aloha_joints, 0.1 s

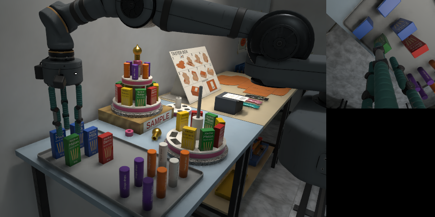R joints -17 3 72 36 -24 85 -13, 712 169 126, 0 1 -100, 4 -100 -1, 42. Torso joints 792. Base. Camera 103 573 447, 53 -77 -34, -82 -58 4
[-0.296, 0.061, 1.263, 0.632, -0.418, 1.479, -0.233, 0.32, 0.792, 0.000, 0.000, 0.000]

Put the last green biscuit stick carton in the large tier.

[-0.295, 0.061, 1.279, 0.626, -0.413, 1.465, -0.229, 0.32, 0.792, 0.000, 0.000, 0.000]
